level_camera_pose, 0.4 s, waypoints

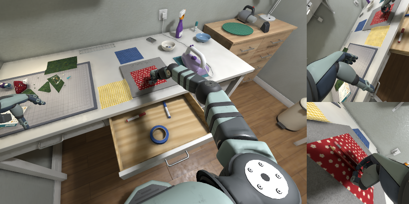R -2 603 654, -11 98 14, -40 -17 90, 0, tips 15 29 90, 16 46 92, 5 38 54, -9 36 48. L -417 380 242, 1 100 0, 3 0 -100, 81, tips 13 10 103, 18 -89 104, 3 -89 105, -11 -90 102. Base. Head -22 52. Camera 735, 0 79 61, 100 0 0
R499651413489598514460483590000t500500500i500500500m500500500r500500500 L396595310501600500503500400081t500500500i500500500m500500500r500500500 B500500500 E500500

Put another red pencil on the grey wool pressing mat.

R499650413489598514460483590005t500496500i500504500m500499501
